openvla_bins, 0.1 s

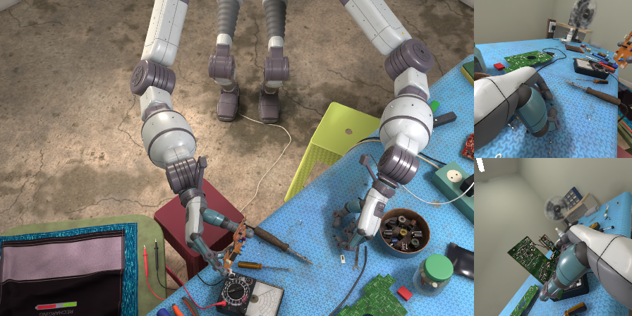R -9 225 1369, 83 54 -14, -50 62 -61, 72, tips 20 -7 154, 22 120 155, 7 51 138. L 268 207 1545, -67 45 59, -6 -83 55, 12, tips 24 -36 133, 26 -81 135, 9 -54 93. Camera 1397, 0 -56 -83

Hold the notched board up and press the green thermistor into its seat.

128 128 128 128 128 128 121 128 128 128 128 128 128 128 128 128 128 128 128 128 128 128 25 128 128 128 128 128 128 128 128 128
